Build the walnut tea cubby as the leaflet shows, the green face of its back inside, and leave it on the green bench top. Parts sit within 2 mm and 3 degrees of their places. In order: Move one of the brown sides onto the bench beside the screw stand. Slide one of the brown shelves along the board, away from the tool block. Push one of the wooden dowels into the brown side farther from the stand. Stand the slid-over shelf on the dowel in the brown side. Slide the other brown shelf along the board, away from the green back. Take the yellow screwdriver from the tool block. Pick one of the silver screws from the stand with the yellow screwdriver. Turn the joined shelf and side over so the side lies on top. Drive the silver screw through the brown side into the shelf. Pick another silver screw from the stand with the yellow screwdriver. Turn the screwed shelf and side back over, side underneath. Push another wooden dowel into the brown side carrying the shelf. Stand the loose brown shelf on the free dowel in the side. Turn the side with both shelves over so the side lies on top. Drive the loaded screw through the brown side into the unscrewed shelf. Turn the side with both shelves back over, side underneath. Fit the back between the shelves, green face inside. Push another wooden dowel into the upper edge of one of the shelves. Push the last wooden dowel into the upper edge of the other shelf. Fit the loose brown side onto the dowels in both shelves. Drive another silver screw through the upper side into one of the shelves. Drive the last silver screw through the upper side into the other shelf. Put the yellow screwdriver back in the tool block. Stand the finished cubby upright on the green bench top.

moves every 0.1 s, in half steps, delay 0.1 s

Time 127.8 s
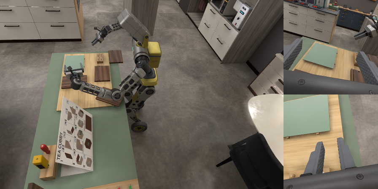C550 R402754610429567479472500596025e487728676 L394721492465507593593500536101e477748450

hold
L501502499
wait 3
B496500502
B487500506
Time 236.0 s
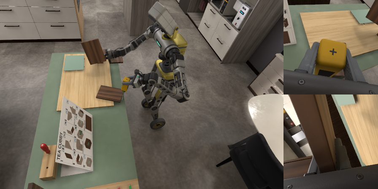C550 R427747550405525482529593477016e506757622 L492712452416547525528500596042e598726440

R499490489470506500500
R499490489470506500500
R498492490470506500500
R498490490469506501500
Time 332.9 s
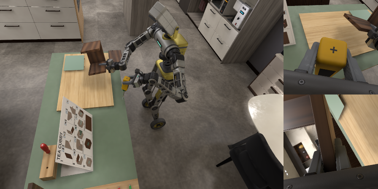C550 R434751531408528526522595478016e497738588 L492712453415547525529500596042e597729441

R499486518532496510500
R501484517532494510500
R499486518530494509500
R499486518529496510500
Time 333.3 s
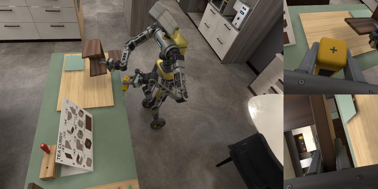C550 R434749535405518527519598500016e496737591 L492712453415547525529500596042e597729441

R499488518529496510500
R501488517529496510500
R501488517529496510500e488488519
R501486517527496511500
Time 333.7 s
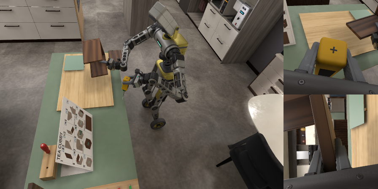C550 R434747539404507527513596523016e494736595 L492712453415547525529500596042e597729441

R499488518527496511500
R501490517527496511500
R499490516526496513500
R501490514525496512500
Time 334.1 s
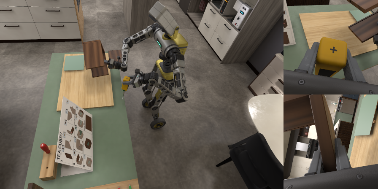C550 R434746542403495523506589545016e491734599 L492712453415547525529500596042e597729441

R501490514526496510500
R501492514525498512500
R501492514525498512500
R501492511525496512500
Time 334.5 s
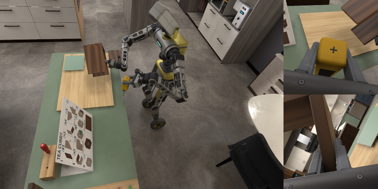C550 R433745545403483518498577564016e490733604 L492712453415547525529500596042e597729441

R501492511525496512500
R501496511523498513500e492486515
R501496511523498513500
R500494508525498512500
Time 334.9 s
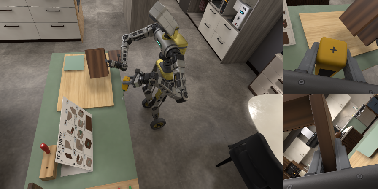C550 R433745547404473510491560579016e488731607 L492712453415547525529500596042e597729441

R502494507525498512500
R502496507523498513500
R500498508523500513500
R500498506523500513500
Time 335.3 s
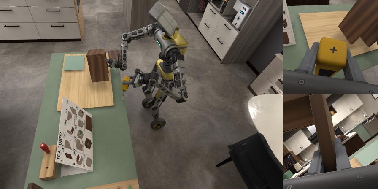C550 R434745548407464500485540591016e487729610 L492712453415547525529500596042e597729441

R502498504523500513500
R502498504522500512500
R500498503522500512500e502502515
R501498501520500513500
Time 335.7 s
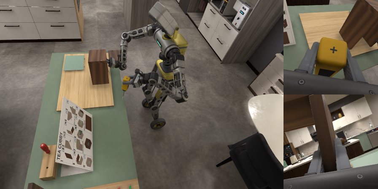C550 R434746549410457491482517597016e486727612 L492712453415547525529500596042e597729441

R503500500517500511500
R501498501512500508500e502502510
hold
hold
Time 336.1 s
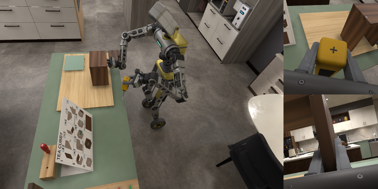C550 R434747549413454483481500598016e487728614 L492712453415547525529500596042e597729441

hold
R501494499494500503500
hold
hold
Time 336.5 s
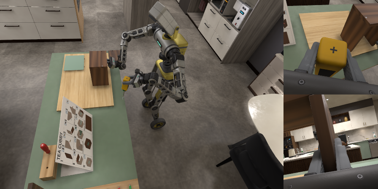C550 R434747549413453483481500598016e487728615 L492712453415547525529500596042e597729441

hold
hold
R503494503
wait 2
R500494503
hold
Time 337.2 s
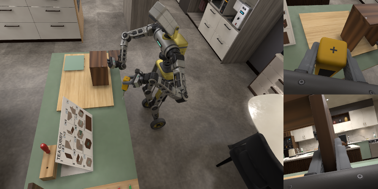C550 R434747549413453483481500598016e487728615 L492712453415547525529500596042e597729441

hold
hold
R501500501493500502500
R501508501492500500500
R501512501
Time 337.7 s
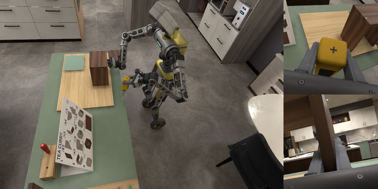C550 R434748549413453484481500598016e487728615 L492712453415547525529500596042e597729441

R501508501
hold
hold
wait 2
L491486522500506500500
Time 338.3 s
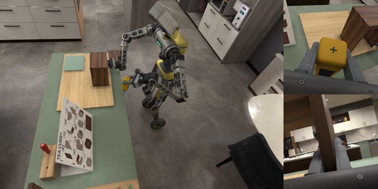C550 R434750549413453484481501598016e488730614 L492712453415547525529500596042e597729441

L479472543499514499500
L467458562499520499500
L461450575499522499500e409488498
L457444585499524499500
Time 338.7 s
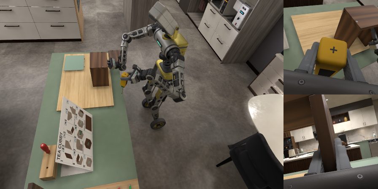C550 R434750549413453484481501598016e488730614 L488707461419548533538501593042e589725439

L454442588499526499500
L456440587500528500500
L459440587499526501500
L459444587497524500500
